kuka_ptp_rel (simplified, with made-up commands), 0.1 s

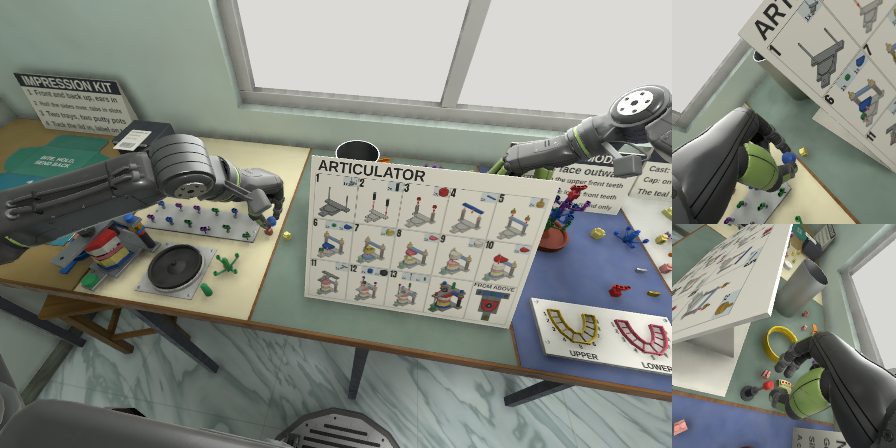R joints 91 44 -98 60 129 -68 -70, 579 -256 134, 0 0 -100, 22 98 0, 23, tips 15 28 124, 24 66 125, 6 66 125, -10 40 66, -22 40 59. L joints 62 63 -65 125 56 -68 41, 447 203 123, 0 0 -100, -93 36 0, 4, tips 16 -33 124, 16 -60 126, 7 -45 63, -10 -43 56, -22 -42 50. Torso joints 448. Base. Camera 99 13 562, 63 11 -77, 17 -98 0

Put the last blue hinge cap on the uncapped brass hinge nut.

R: PTP_REL {A1 -1.12, A2 -0.13, A3 0.24, A4 -0.26, A5 -0.19, A6 0.65, A7 -0.60}
R: GRIP(23.6)
L: GRIP(0.0)
